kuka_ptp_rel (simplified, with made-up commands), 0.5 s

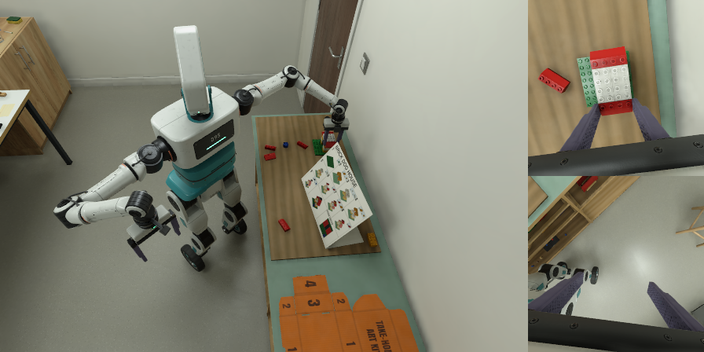R joints 68 88 -39 122 -74 115 -143, 301 -406 331, 0 0 -100, 0 -100 0, 128. L joints 71 91 -92 74 -84 70 118, 325 658 96, 1 1 -100, 69 73 1, 63. Torso joints 389. Base. Camera 876 -525 1336, -41 47 -78, 72 69 3

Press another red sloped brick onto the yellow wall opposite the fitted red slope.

R: PTP_REL {A1 0.54, A2 -1.32, A3 0.38, A4 -0.23, A5 -0.01, A6 1.27, A7 1.02}
L: PTP_REL {A1 0.63, A2 0.90, A3 0.96, A4 1.25, A5 -0.83, A6 1.35, A7 0.61}
L: GRIP(52.4)
